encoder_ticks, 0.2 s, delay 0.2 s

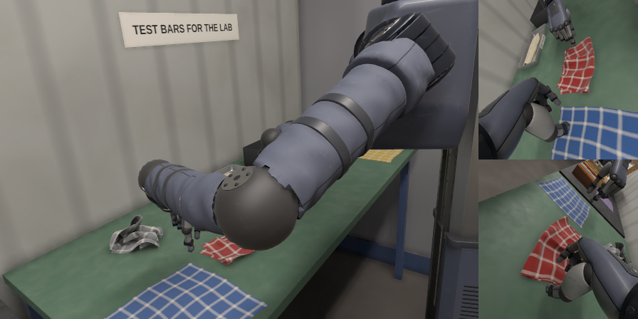R joints 24 47 -56 113 59 -51 -23, 392 -114 49, 0 0 -100, 32 95 0, 29, tips 15 16 125, 15 78 126, 6 43 74, -10 40 66, -21 39 60. L joints 52 50 -69 95 93 -56 -51, 491 171 112, 1 1 -100, -13 99 1, 22, tips 15 -21 124, 15 -72 126, 7 -44 74, -10 -40 66, -21 -39 59. Torso joints 809. Base. Camera 156 809 530, 29 -90 -31, -96 -28 -9
2322,2587,1411,3329,2723,1463,1782,29,15,16,125,15,78,126,6,43,74,-10,40,66,-21,39,60,2638,2620,1263,3132,3107,1407,1473,22,15,-21,124,15,-72,126,7,-44,74,-10,-40,66,-21,-39,59,809,0,0,2048

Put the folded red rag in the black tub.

2359,2548,1376,3227,2841,1468,1584,29,15,16,125,16,78,125,6,43,74,-10,40,66,-22,39,60,2637,2621,1263,3133,3106,1407,1474,22,15,-21,124,15,-72,125,7,-44,74,-10,-40,65,-21,-39,59,809,0,0,2048
